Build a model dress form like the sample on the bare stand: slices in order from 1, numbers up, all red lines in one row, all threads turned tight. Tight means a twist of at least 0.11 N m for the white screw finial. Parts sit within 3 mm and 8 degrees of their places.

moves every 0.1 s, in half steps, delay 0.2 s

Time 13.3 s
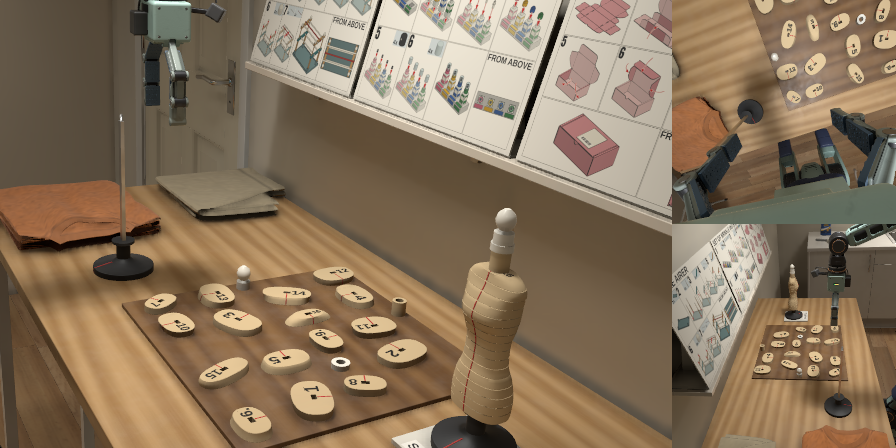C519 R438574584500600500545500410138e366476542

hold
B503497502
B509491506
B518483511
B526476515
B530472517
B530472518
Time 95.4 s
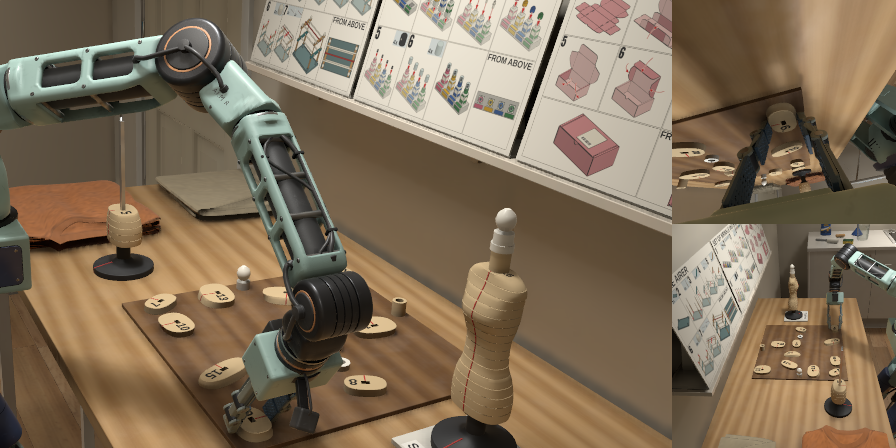C519 R486649487469581551415500448045e464540508

R485438523498478501500
R475418541500464500500
R463410553501452502500
R460410561500446503500
R458416568500444503500
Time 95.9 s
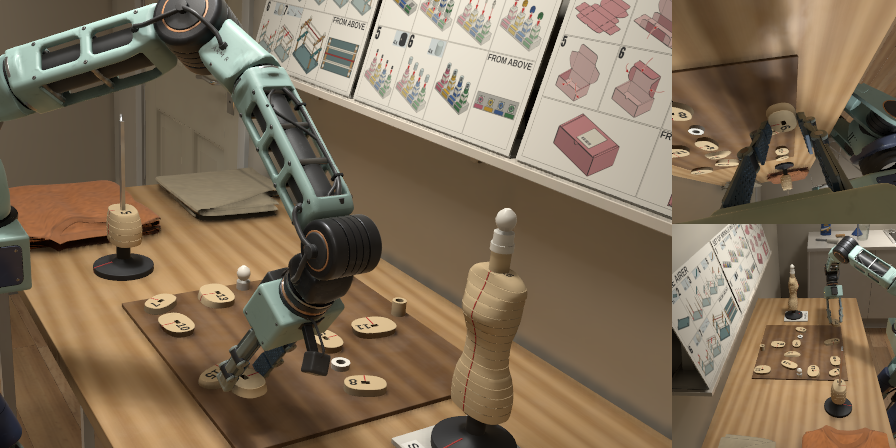C519 R481631495458581541431500428045e460526521

R454418571501440504500e450432587
R453420572501438504500e440436585
R454426574500440503500e430436575
R454428574500440503500
R454430576500440503500
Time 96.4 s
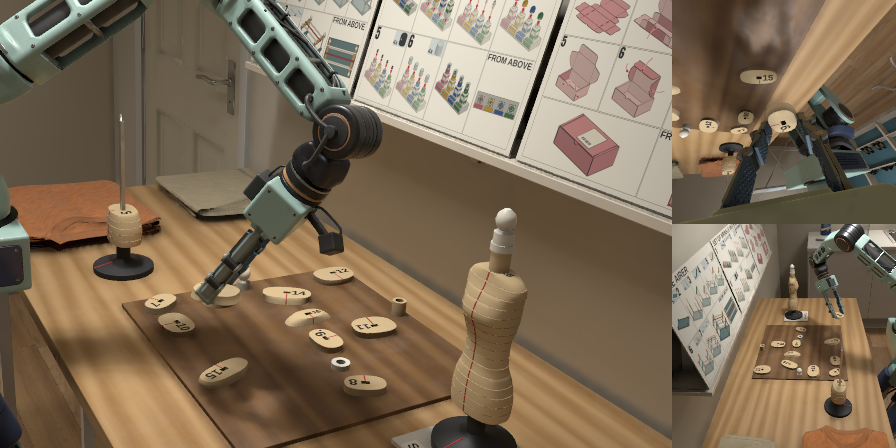C519 R469609514443581512479499402045e444506544

R454436576501440504500
R452436580501438504500
R454438579500440503500
R453440582501440502500
R452444580501442502500
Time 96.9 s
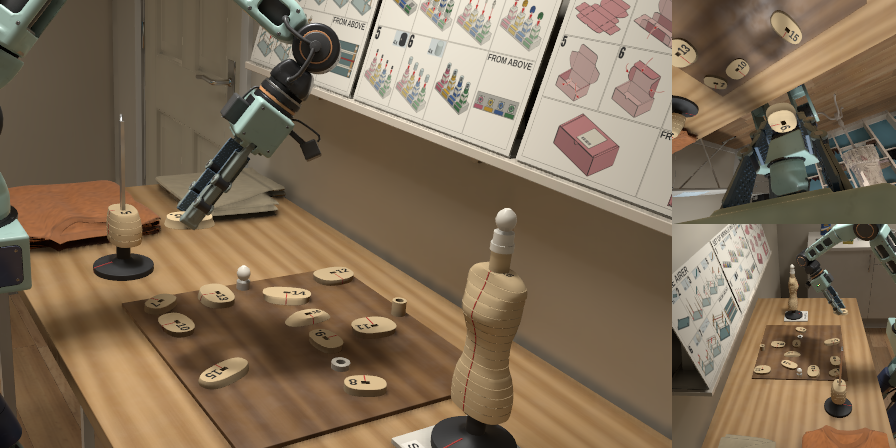C519 R456591535445581478536499407045e419489554

R451446582500440503500
R452448586500438503500
R453452585500440503500
R453454588501440502500
R450460587501442502500
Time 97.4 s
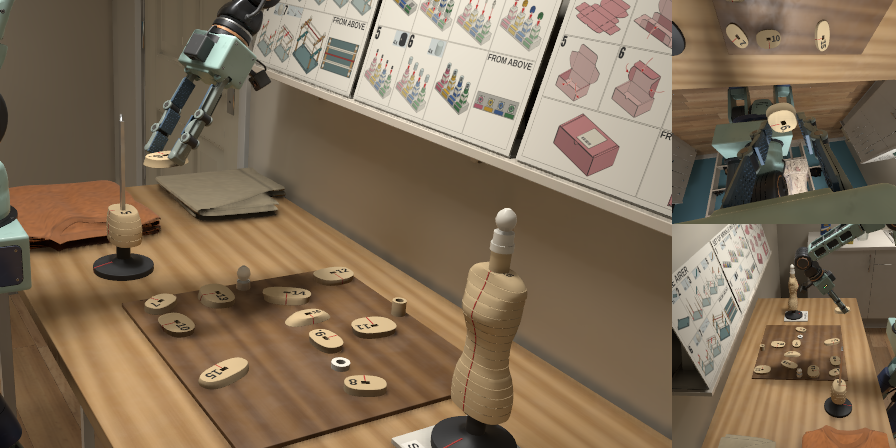C519 R444576559466580451582500442045e399481552

R450464590498440501500
R449468593498440501500
R449474593501440502500e467502519
R449482596501440502500
R448490597500442500500
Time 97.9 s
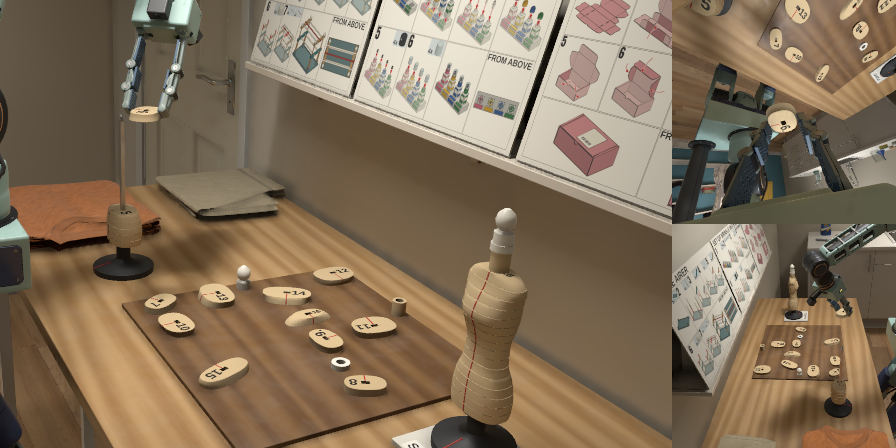C519 R430566584498580440600500497045e389480554

R449502599500446500500
R448514594501452502500
R453528585501462502500
R463536569501474502500
R474534547501484502500
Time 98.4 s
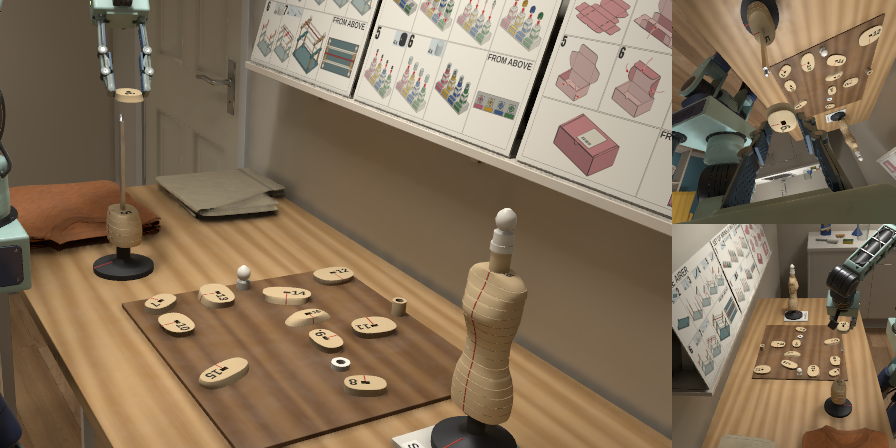C519 R416568610526580446590501543045e382484565

R484528531
R493516516503498500500
R498508507
hold
hold
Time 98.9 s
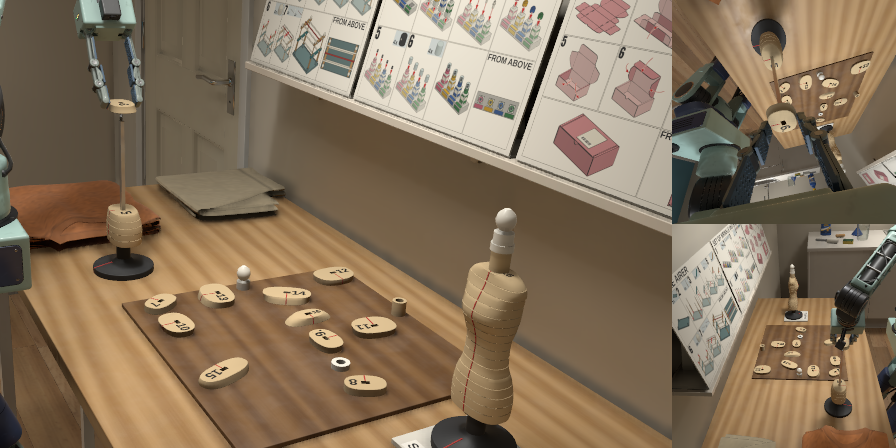C519 R412574618529581449587501550045e381488571

hold
R500502500
R500508500
R500512500499500498500
R500510500
R500510500
R499510498
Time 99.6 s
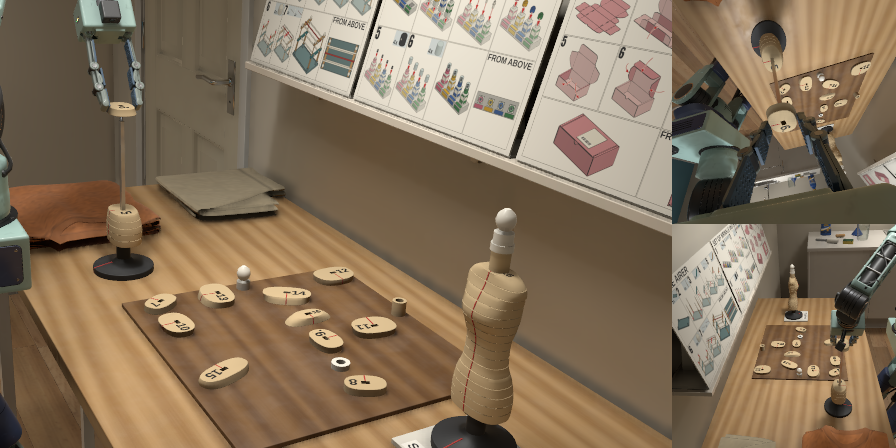C519 R412576618529580448587500550045e381488572

R500510500
R500510500
R500512500
R500512500
R500508500
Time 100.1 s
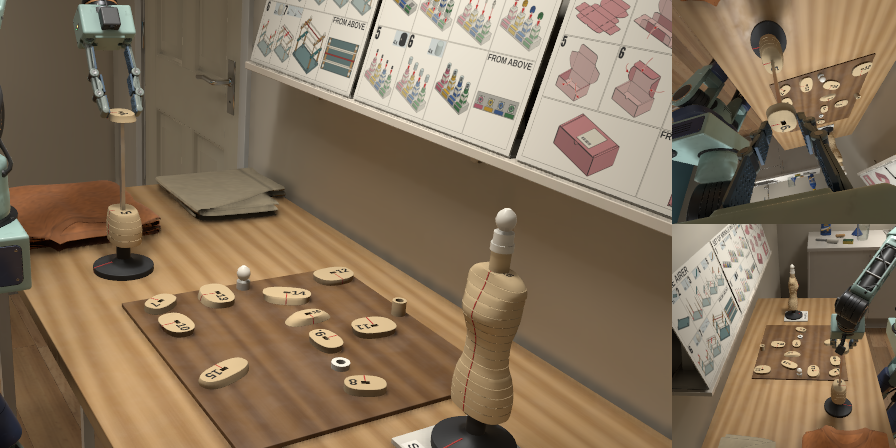C519 R412579618530580448587500550045e381489573

hold
hold
hold
R500508500
R500520500
R500546500
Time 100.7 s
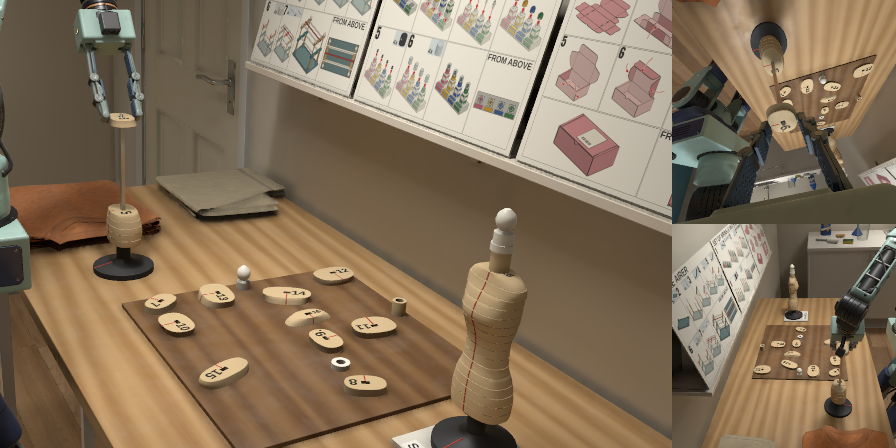C519 R412581618530580448587500550045e381489574

R500570500e495516525
R500588500e493522532
R500594500
R500592500
R500586500503500500500
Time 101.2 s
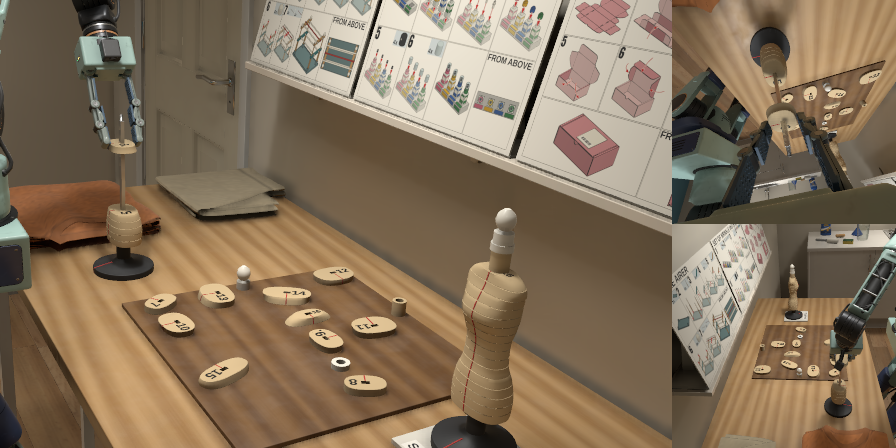C519 R412598618530580448587500550045e381495582

R500574500
R500558500
R500542500
R500528500
R500516500
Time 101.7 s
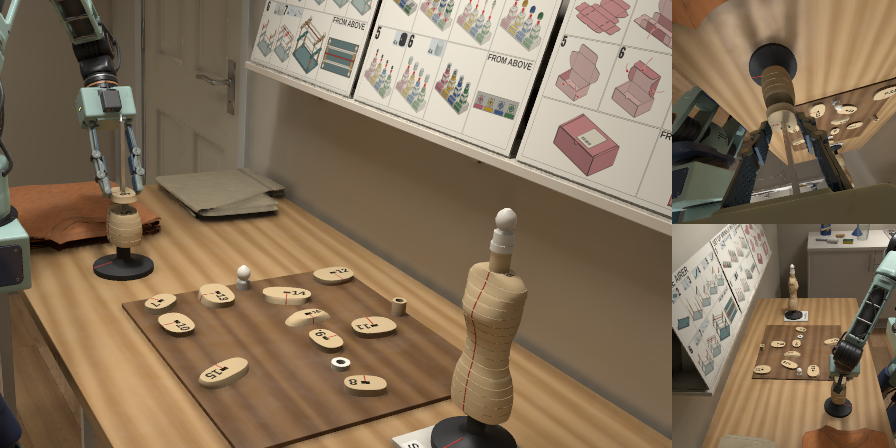C519 R412618618530580448587500550045e381502590

R500506500
R500502500
hold
hold
R500500500500500500517
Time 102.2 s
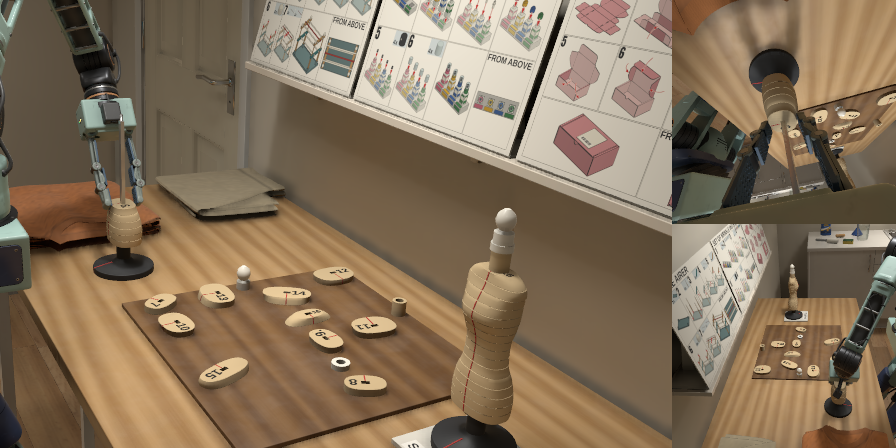C519 R412621618530581449587500550045e381503591

hold
hold
hold
hold
hold
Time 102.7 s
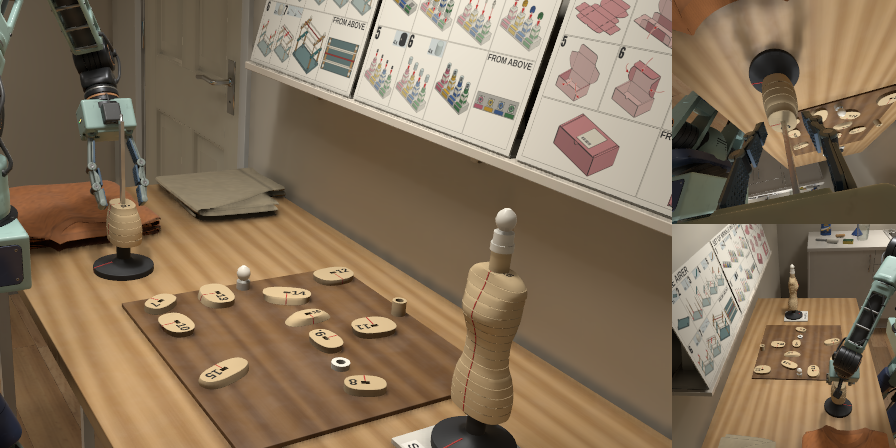C519 R412621618530581449587500550062e381503591

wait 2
R498494504
R497480505
R493452511500504500500
R491424515500508500500
R496398508500514500500
R504388492501522502500
R516392469505530503500
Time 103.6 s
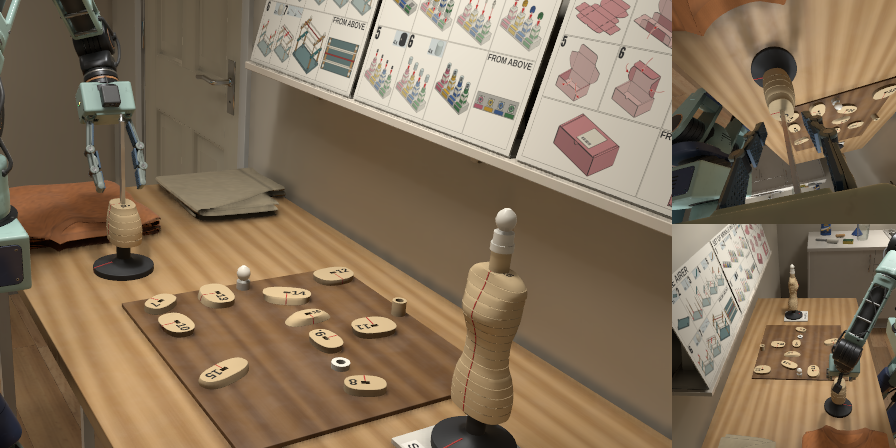C519 R410608620528581448589500546062e382498585

R528410446508534504496
R537440428511536504500
R544468418511538504497
R550504415513540503500
R554534414514542501500
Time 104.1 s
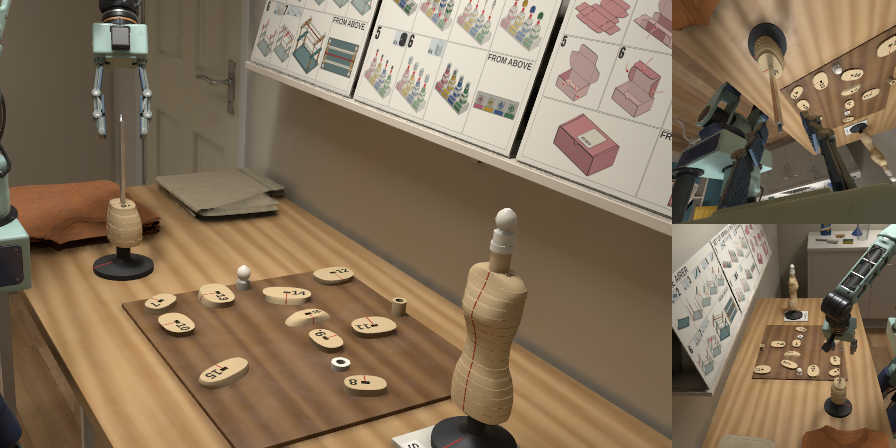C519 R417585607510586450598500519057e387485565

R553564423513542500500e518492475
R550586438512540498500
R545600453509536498500
R541606461506532498500
R533608471503526497500
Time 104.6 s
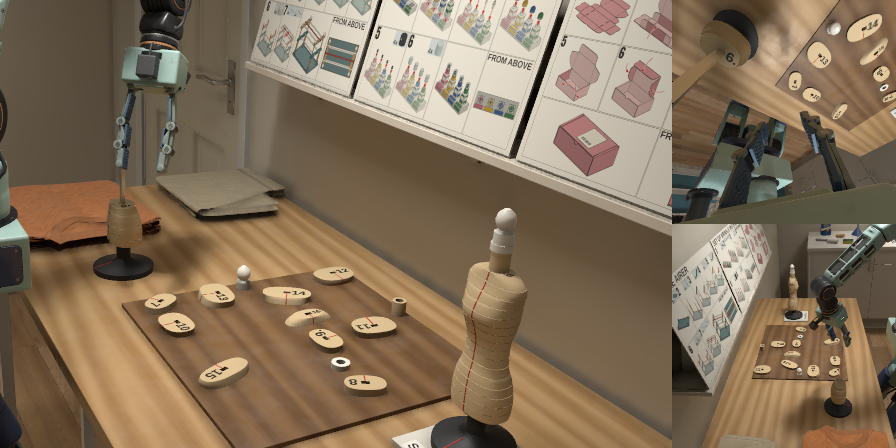C519 R431600587491591460598500480057e394484561

R528610474503520497500
R521598478503514497500
R515580480502508499500
R512560483502504499500
R508542488
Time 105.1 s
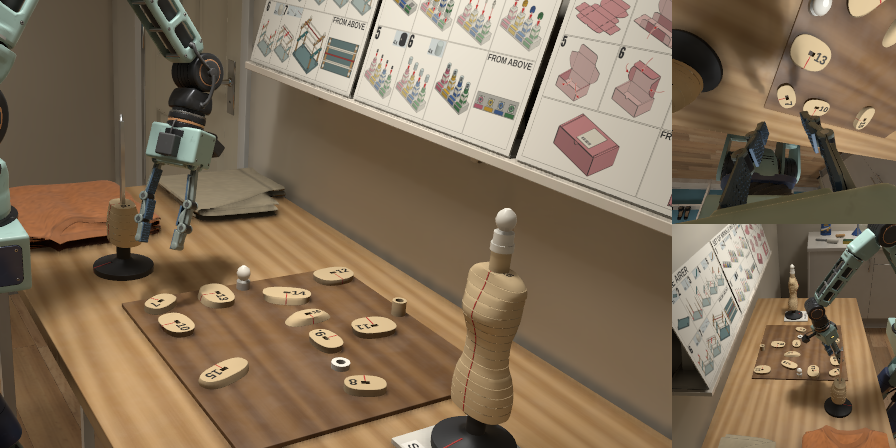C519 R438629579484592465592500460057e407495574

R505522493
R500510497
hold
hold
hold
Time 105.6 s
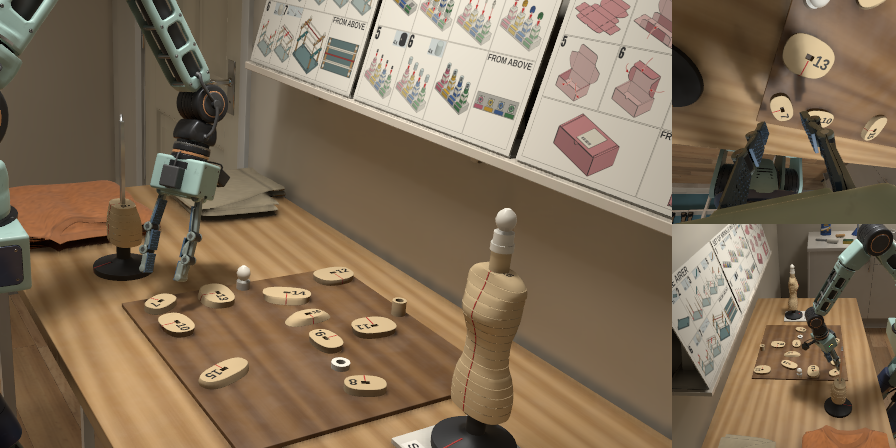C519 R440637577484592465591500459057e410498577

R499504496500502500500
R496514493
R496532493
R498548494
R499546496e512530527
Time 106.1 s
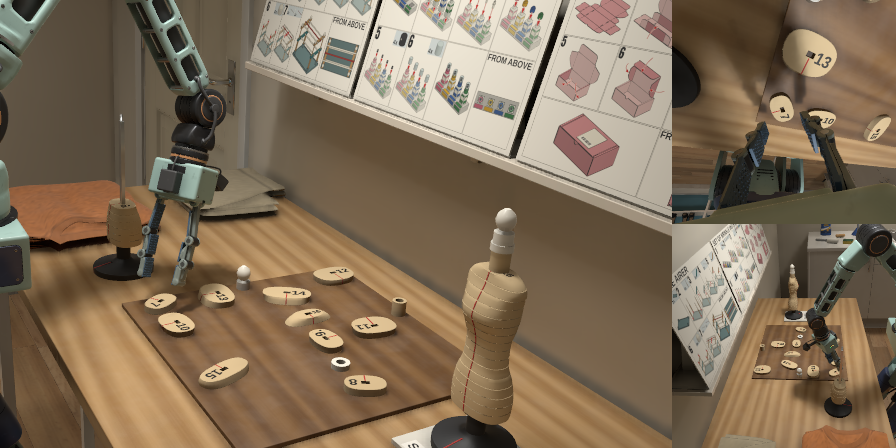C519 R439641575484593466591500458057e412500578

R502534499e506522521
R501518502e505512509
R500508500e503504503
R500504500e501500502
Re500498500
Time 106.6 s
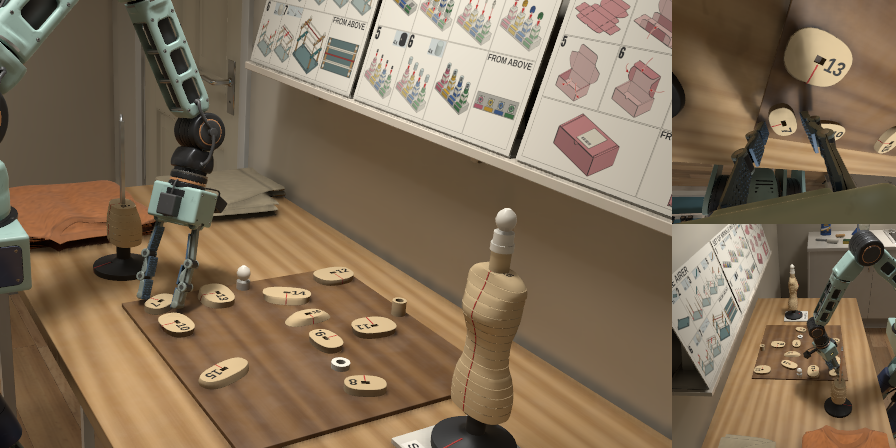C519 R439649575484592466591500458057e414505582

hold
R500498500500500500480
hold
R500500500
hold
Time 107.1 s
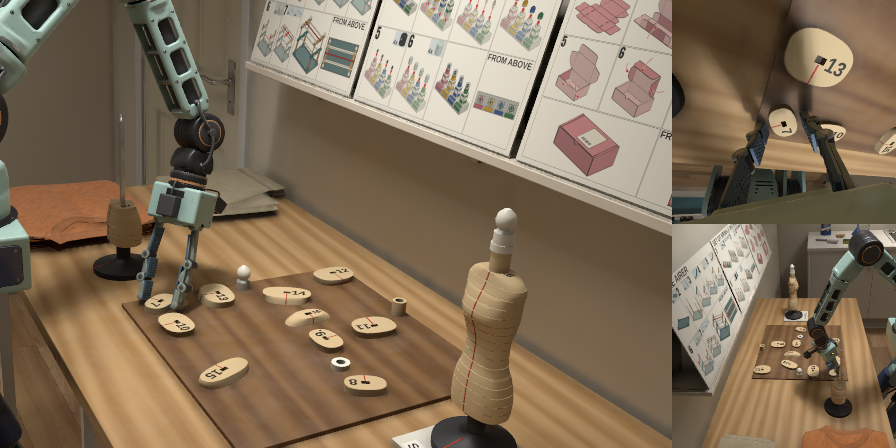C519 R439649575484593466591500458047e414505582

hold
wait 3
R500494500
R498482501
R498454504502498499500
R495426507500496500500
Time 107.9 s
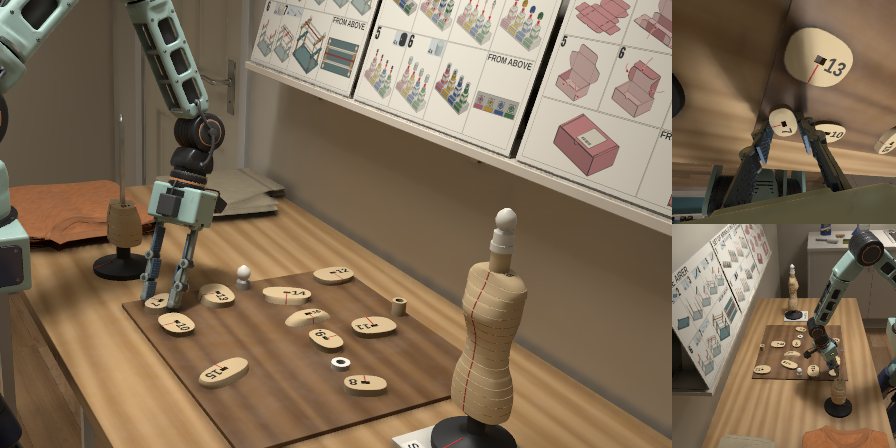C519 R439648575484593466591500458041e413504582

R490402513500490500500
R487392519499486498500
R483388524497482500500
R480388526498478501500
R478390531501476502500
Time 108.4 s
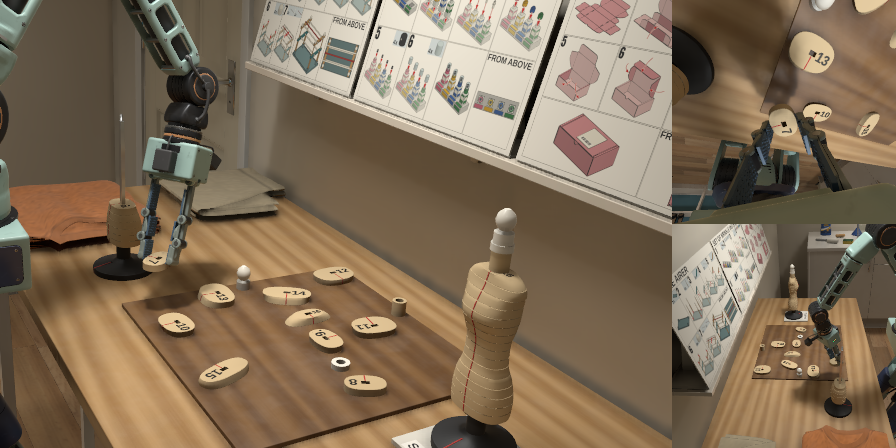C519 R437624578488593466594499466041e400488567

R478390533501472502500
R475392539500468500500
R470398542500466500500
R467400548501462502500
R463406553501458502500
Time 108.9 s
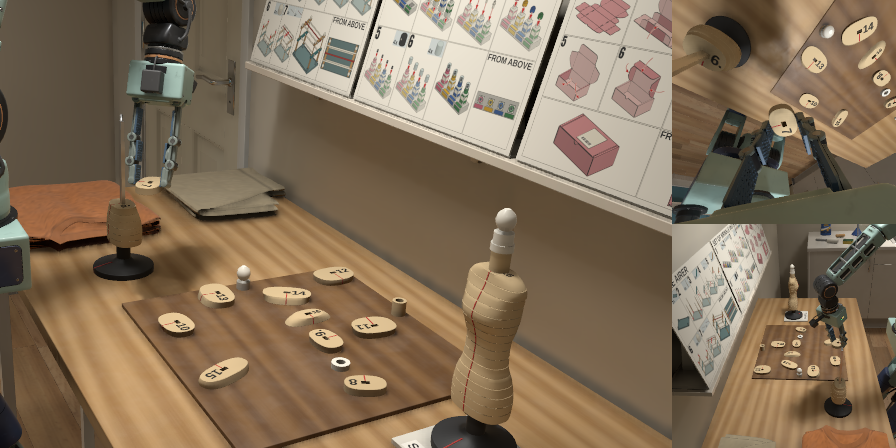C519 R431594588498594466600499492041e389479550

R460416561500454500500
R453428569498452501500
R453452575497454500500
R457480571493462498500
R464502560493474498500
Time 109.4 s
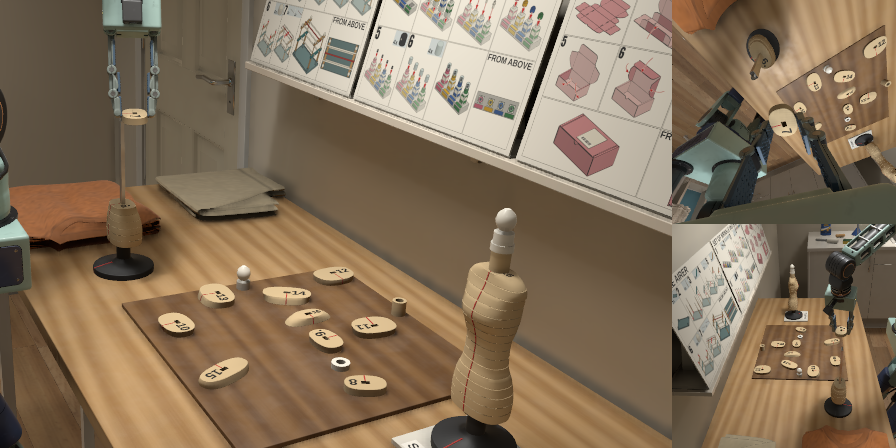C519 R420571604512594468594499533041e384478548

R473518546496486498500
R485522525499494498500
R491518515e491506518
R495512507
hold
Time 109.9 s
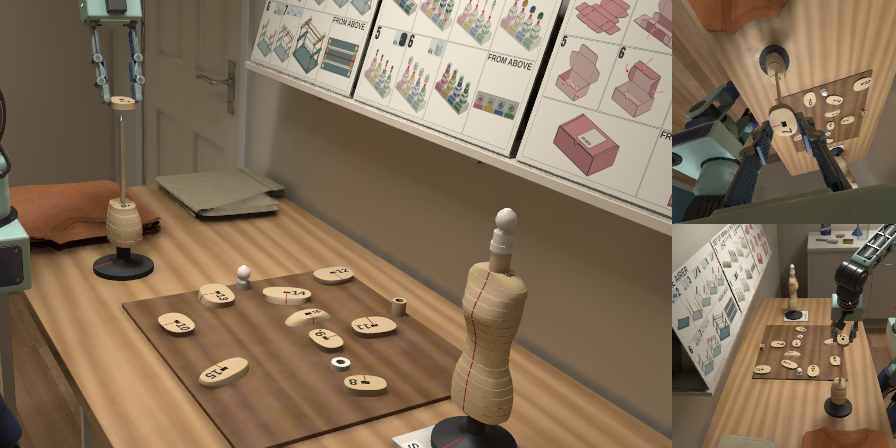C519 R412573617519592467587500549041e383481558

R500502500
hold
hold
hold
hold
R501502502
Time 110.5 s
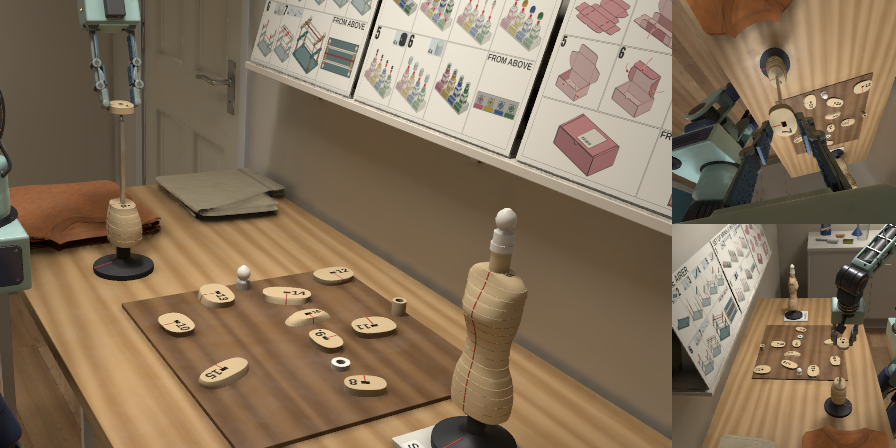C519 R412574617519593467587499549041e382481558

R501506502
R501510502
R500512500498500501500
R500510500
R500510500
R500510500
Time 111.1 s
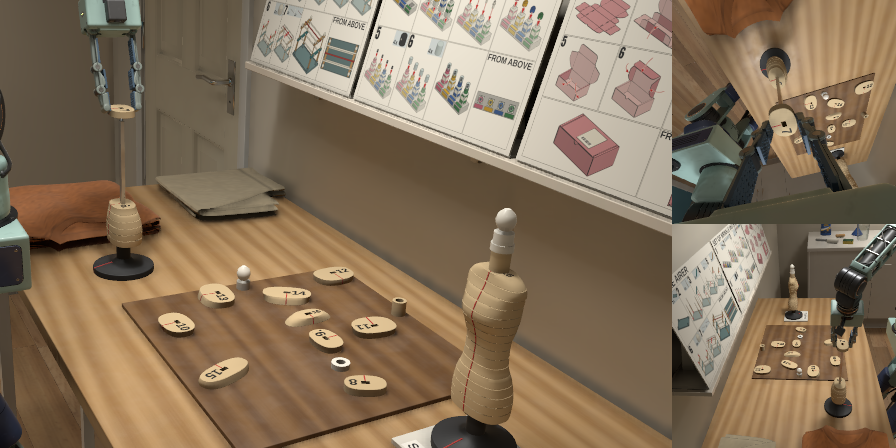C519 R412577617518592466587500549041e383482560

R500512500
R500510500
R500510500
hold
hold
